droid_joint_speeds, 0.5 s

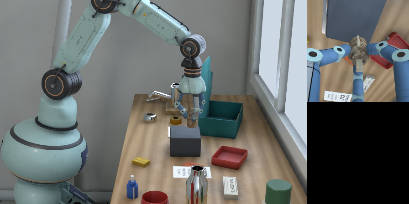R joints 23 16 96 5 58 -6, 439 -185 152, 1 0 -100, 94 -33 1, 27, tips 0 -21 144, 20 12 145, -18 11 145. Torso joints 184. Base. Camera 225 -1808 749, 5 95 -32, 100 -5 0

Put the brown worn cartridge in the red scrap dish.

[0.03, 0.64, -0.99, -0.01, 0.35, 0.53, 0.80, 0.000, 0.000, 0.000, 0.000, 0.000, 0.000, 0.000, 0.000, 0.000, 0.000, 0.000, 0.000, 0.000]
